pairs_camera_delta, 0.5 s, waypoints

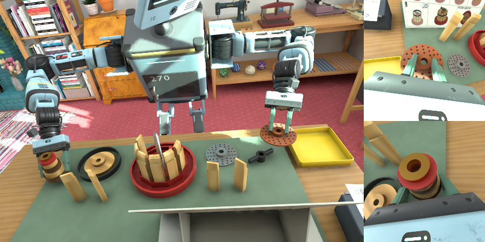R -450 178 825, 25 94 -21, -97 23 -11, 71. L 319 27 763, -21 97 -16, -92 -14 36, 37. Base. Camera 644, -12 -79 -60

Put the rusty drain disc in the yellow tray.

R: position x=+0 y=-1 z=+0 rotation rx=-0.1 ry=+0.0 rz=+0.0 grip=-10 | L: position x=+147 y=+14 z=+30 rotation rx=-0.1 ry=+0.0 rz=-0.1 grip=-10 | base forward=+0 left=+0 turn_left=+0.0
